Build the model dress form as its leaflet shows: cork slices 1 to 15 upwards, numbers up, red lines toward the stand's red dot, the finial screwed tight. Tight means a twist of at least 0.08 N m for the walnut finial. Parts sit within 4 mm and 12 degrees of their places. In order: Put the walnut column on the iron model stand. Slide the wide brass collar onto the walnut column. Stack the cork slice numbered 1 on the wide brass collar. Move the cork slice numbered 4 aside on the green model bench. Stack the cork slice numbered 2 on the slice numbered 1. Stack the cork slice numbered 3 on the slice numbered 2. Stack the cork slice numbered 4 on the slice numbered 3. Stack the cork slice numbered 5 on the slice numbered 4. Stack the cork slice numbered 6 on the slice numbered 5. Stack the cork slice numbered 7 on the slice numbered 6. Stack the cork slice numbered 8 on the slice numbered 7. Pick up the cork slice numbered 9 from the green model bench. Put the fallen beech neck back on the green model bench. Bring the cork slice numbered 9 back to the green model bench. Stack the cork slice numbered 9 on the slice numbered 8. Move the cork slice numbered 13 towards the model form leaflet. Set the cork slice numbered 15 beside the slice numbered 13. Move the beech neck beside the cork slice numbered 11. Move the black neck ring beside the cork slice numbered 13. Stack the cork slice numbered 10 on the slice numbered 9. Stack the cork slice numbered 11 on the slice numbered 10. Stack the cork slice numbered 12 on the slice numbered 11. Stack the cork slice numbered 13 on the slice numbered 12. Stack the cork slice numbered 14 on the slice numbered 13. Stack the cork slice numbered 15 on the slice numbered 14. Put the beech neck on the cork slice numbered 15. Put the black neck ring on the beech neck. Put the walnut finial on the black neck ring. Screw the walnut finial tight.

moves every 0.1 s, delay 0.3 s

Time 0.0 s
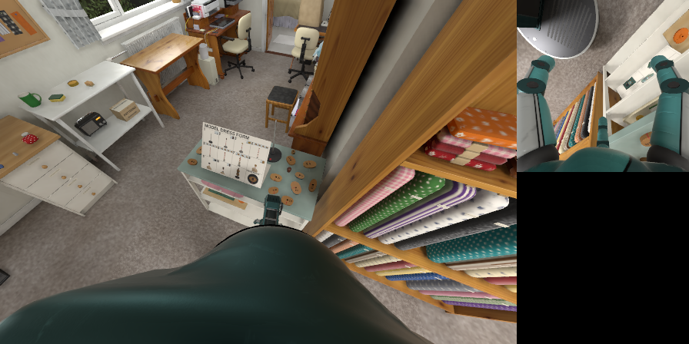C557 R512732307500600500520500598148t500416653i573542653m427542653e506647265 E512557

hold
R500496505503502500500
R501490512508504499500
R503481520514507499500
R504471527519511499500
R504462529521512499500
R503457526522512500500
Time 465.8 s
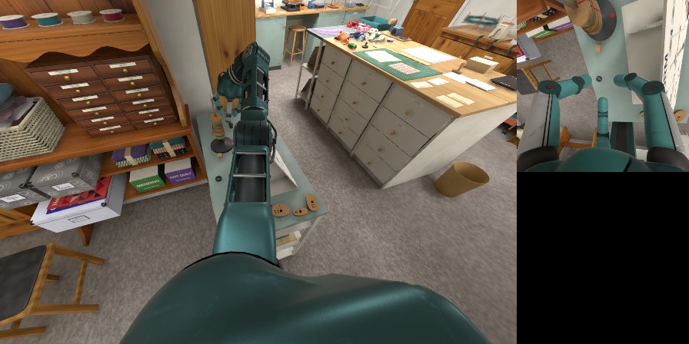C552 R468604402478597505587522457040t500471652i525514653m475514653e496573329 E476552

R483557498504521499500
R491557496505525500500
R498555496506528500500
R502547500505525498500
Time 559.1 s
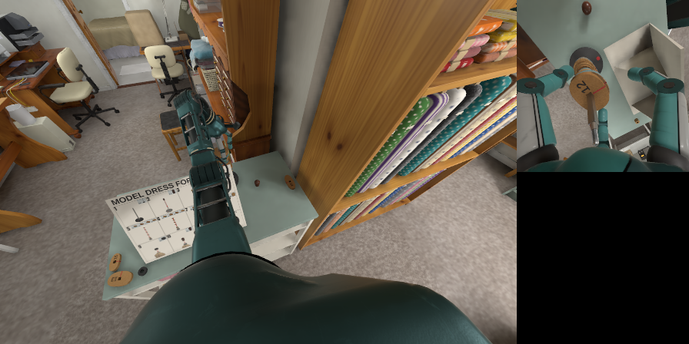C552 R461634379509598480442489419095t500443653i545526652m450529653e467597318 E476552

hold
R500497500t500498500i502501500m499501500
R500494500
R500490500i502501500
R501487499
R501473500
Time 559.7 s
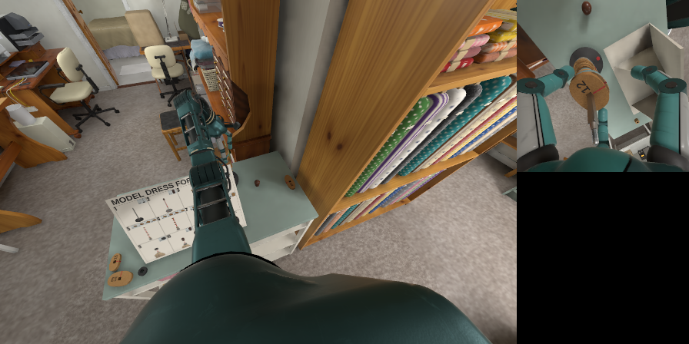C552 R461633379509598480442489419096t500444653i548528653m451528653e467597318 E476552

R500459500
R500451500
R497454499t500503500i498499500m502499500
R481465496499501497500t500509500i493496500m507496500
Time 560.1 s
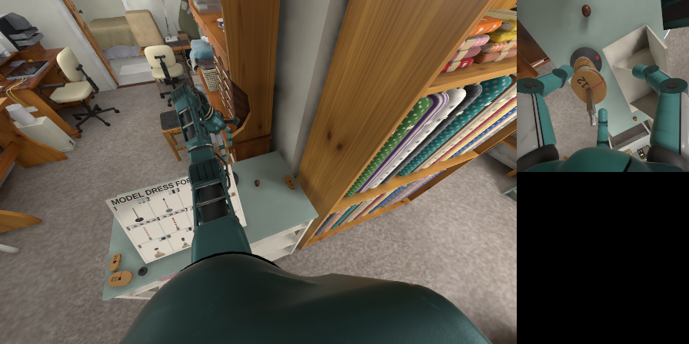C552 R461626379509598480442489419099t500442653i550529653m450529653e467593319 E476552

R463479492498503495500t500512500i490494500m510494500
R448492488499504498500t500511500i490494500m510494500
R442500486502504502500t500502500i497498500m503498500
R440505484504505506500t500506499i492496499m508496499
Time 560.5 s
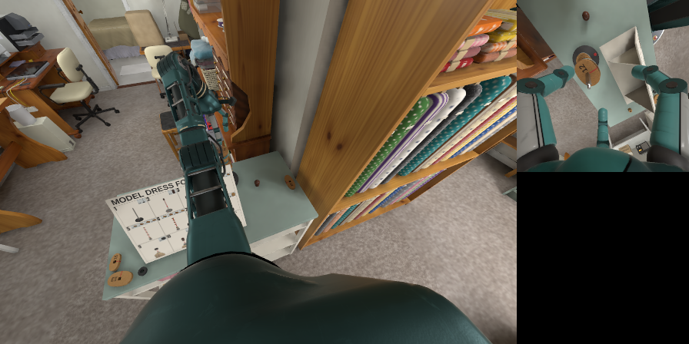C552 R458608379510597480441490420093t500446653i548528653m452528653e463580322 E476552

R442506484504506510500t500503500i497498500m503498500
R443508483503506512500t500504499i496497499m504498499
R443508482503507514500t500500501i501500500m499500500
R443508480502508515500t500499500
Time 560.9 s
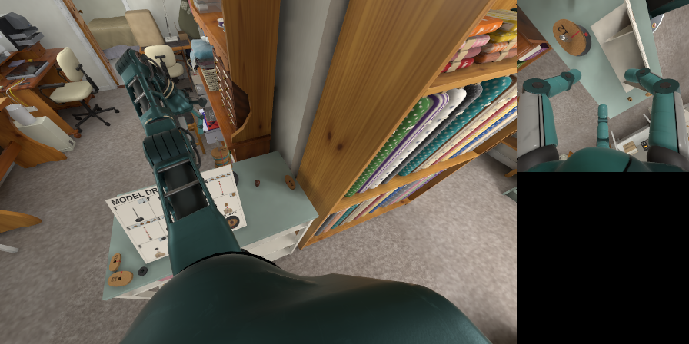C552 R434607373508598481436490423073t500455652i539522653m461522652e451570317 E476552

R443509479501509515500
R444508477500510516500
R445507476499510517500
R446506474497511518500
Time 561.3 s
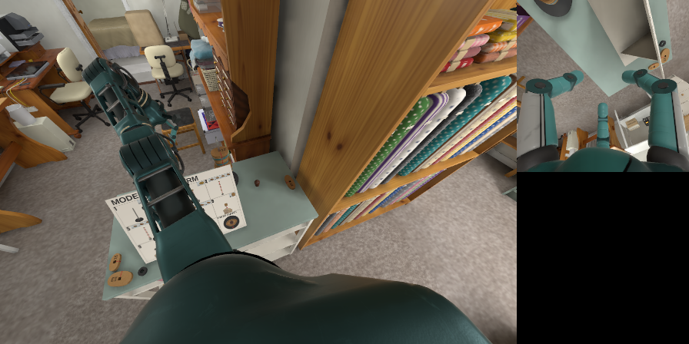C552 R409610365487598486432480430067t500458653i536521652m464521652e443570311 E476552

R447506471495511518500
R449506469494512518500
R450506466492513518500
R453506463489515518500
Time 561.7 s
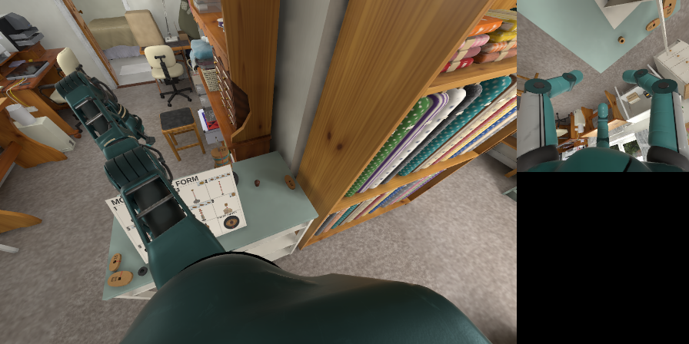C552 R384613355462592488429462441069t500457652i537521652m463521652e437574306 E476552

R456506460487516518500
R460509456484516517500
R465512452481516516500
R474516448478517514500
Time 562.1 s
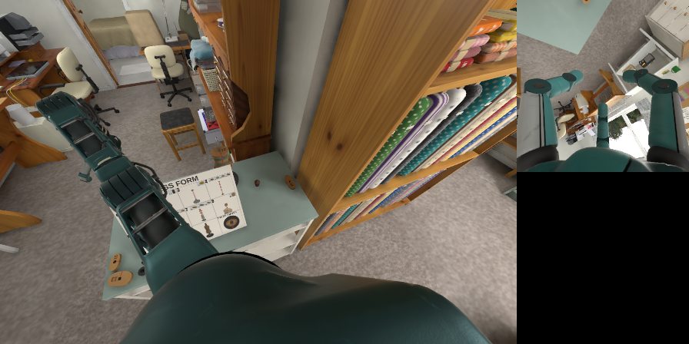C552 R362615340437577489432438461069t500457652i537521652m463521652e433583299 E476552

R483521447476518511500
R494526447474517507500
R503531448474515504500
R512535451475514501500
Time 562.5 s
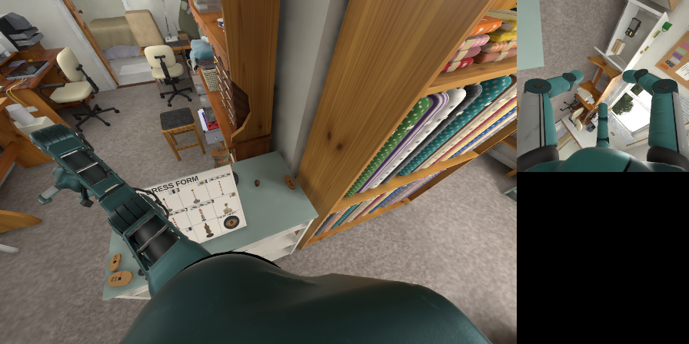C552 R346620320419557489443418496069t500457652i537521652m463521652e432599290 E476552

R519538455477513498500
R524540460479512495500
R528542464481511493500
R530543468483510492500
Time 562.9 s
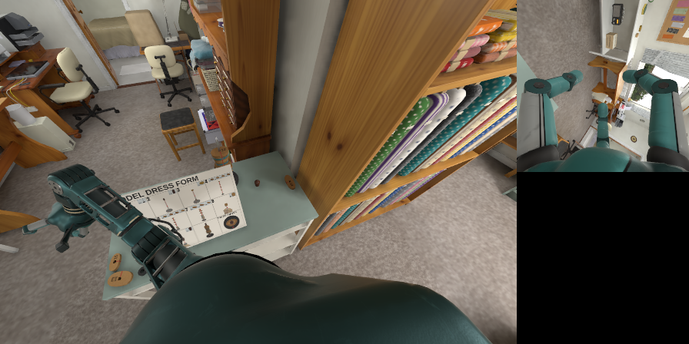C552 R347634295413548491453423544069t500457652i537521652m463521652e442624276 E476552

R532544471485509491500
R533545475487509490500
R533545479489508490500
R527539485493507491500
